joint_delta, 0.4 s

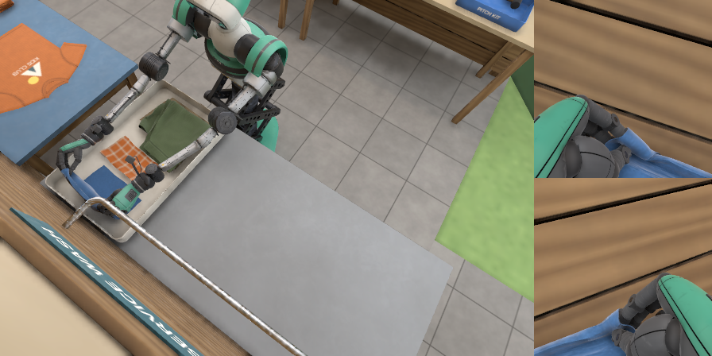R joints 74 -4 -15 25 -52 -4 119, 872 -91 137, 72 57 -40, 70 -59 41, 0, tips 15 45 122, 20 54 125, 5 52 124, -12 48 122, -28 50 109. L joints 77 2 -39 23 -63 -7 155, 875 108 138, 72 -57 -40, -69 -60 -41, 0, tips 16 -52 119, 23 -56 126, 3 -52 124, -13 -49 122, -28 -51 110. Torso joints 195. Base. Camera 797 759 1234, -34 -22 -91, -65 76 6

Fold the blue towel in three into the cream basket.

R490546357526567484570501t505532481i499478490m500492496r500500500l500500500 L491529444521559510489500t504476485i497522490m501508496r500500500l500500500 B500500500
